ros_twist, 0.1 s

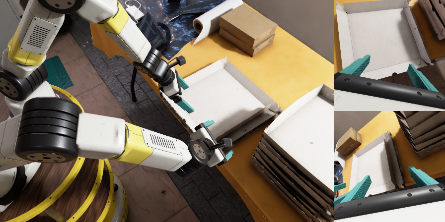R 728 162 162, 30 68 -67, 66 -65 -37, 106. L 589 333 134, 48 17 -86, 33 -94 0, 106. Camera 693 -331 996, -16 56 -81, 98 21 -5

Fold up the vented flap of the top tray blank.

right_twist: {linear: {x: -0.004, y: -0.008, z: 0.003}, angular: {x: 0.00, y: 0.00, z: 0.00}}
right_gripper: {position: 0.110}
left_twist: {linear: {x: -0.009, y: -0.004, z: 0.003}, angular: {x: 0.00, y: 0.00, z: 0.00}}
left_gripper: {position: 0.110}
